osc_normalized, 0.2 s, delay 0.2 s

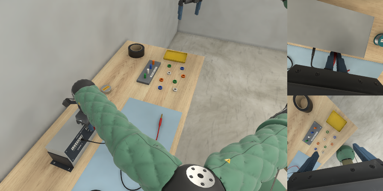R 794 128 339, 0 0 -100, 0 -100 0, 110. L 552 818 92, 3 2 -100, 60 -80 0, 10. Camera -4 910 795, 60 -38 -70, -52 -85 1

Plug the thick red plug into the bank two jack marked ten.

[-0.001, -0.004, 0.001, 0.000, 0.000, -0.001, -1.00, 0.001, -0.003, 0.002, 0.000, 0.000, -0.001, 0.51]
